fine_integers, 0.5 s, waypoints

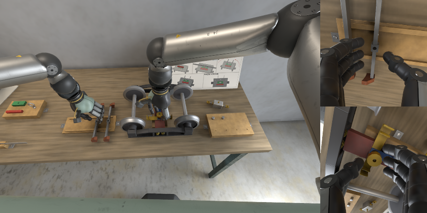R 492 12 123, 0 1 -100, 84 55 1, 32, tips 0 -26 145, 23 24 146, 0 24 147, -23 24 146. L 499 321 62, 1 -12 -99, -7 99 -12, 32, tips 0 25 145, 23 -24 146, 0 -24 147, -23 -24 146. Base. Head 1 54. Camera 129 4 678, 58 1 -81, 2 -100 0
49213,1220,12316,-14956,-27606,-117,3241,0,-2589,14486,2303,2372,14624,0,2422,14670,-2303,2382,14642,49946,32135,6226,-1107,31322,-1842,3190,0,2547,14458,2303,-2383,14623,0,-2413,14656,-2303,-2371,14621,0,0,0,217,9437

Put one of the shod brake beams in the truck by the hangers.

49334,1241,12436,2388,-31335,-43,3216,0,-2625,14447,2303,2327,14641,0,2377,14661,-2303,2382,14699,49948,32102,6268,-1100,31327,-1837,3226,0,2534,14471,2303,-2394,14617,0,-2403,14662,-2303,-2387,14599,1,0,1,230,9429
